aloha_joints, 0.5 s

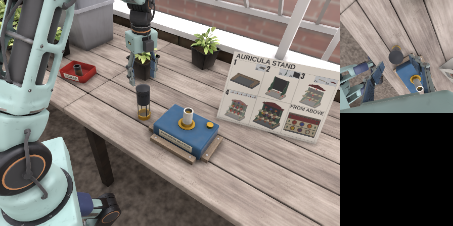R joints -27 29 19 93 -10 60 -55, 420 338 211, -1 1 -100, 97 22 -1, 85. Torso joints 265. Base. Camera 176 -346 697, 35 64 -68, 90 -44 5
[-0.463, 0.506, 0.331, 1.625, -0.173, 1.043, -0.952, 0.62, 0.265, 0.000, 0.000, 0.000]

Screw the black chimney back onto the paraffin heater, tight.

[-0.467, 0.524, 0.329, 1.643, -0.182, 1.005, -0.951, 0.62, 0.265, 0.000, 0.000, 0.000]
